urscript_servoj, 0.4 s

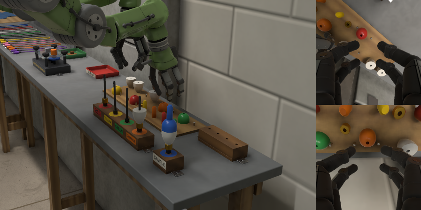R joints -26 30 13 51 144 96 88, 626 37 60, 26 0 -97, 0 100 0, 42, tips 18 -29 147, 18 29 147, -18 29 147, -18 -29 147. L joints -5 2 57 45 132 131 84, 555 159 127, 0 1 -100, -60 80 0, 30, tips 18 23 147, 18 -23 147, -18 -23 147, -18 23 146. Torso joints 846. Base. Camera -74 -1001 500, 50 79 -36, 85 -53 2
servoj([-0.4551, 0.5282, 0.2217, 0.8863, 2.5180, 1.6783, 1.5273]) # right
rq_move(171) # right
set_thumb([0.018, -0.029, 0.147]) # right
set_index([0.018, 0.029, 0.147]) # right
set_middle([-0.018, 0.029, 0.147]) # right
set_ring([-0.018, -0.029, 0.147]) # right
servoj([-0.0862, 0.0375, 0.9889, 0.7934, 2.3017, 2.2891, 1.4708]) # left
rq_move(195) # left
set_thumb([0.018, 0.023, 0.147]) # left
set_index([0.018, -0.023, 0.147]) # left
set_middle([-0.018, -0.023, 0.147]) # left
set_ring([-0.018, 0.023, 0.146]) # left
set_torso([0.846])
set_base([0.000, 0.000, 0.0000])

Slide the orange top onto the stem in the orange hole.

servoj([-0.4526, 0.5730, 0.1469, 0.8177, 2.5686, 1.5505, 1.5890]) # right
rq_move(172) # right
set_thumb([0.018, -0.027, 0.147]) # right
set_index([0.018, 0.027, 0.147]) # right
set_middle([-0.018, 0.028, 0.147]) # right
set_ring([-0.018, -0.028, 0.147]) # right
rq_move(194) # left
set_thumb([0.018, 0.023, 0.146]) # left
set_middle([-0.018, -0.023, 0.146]) # left
set_base([0.000, 0.000, 0.0003])
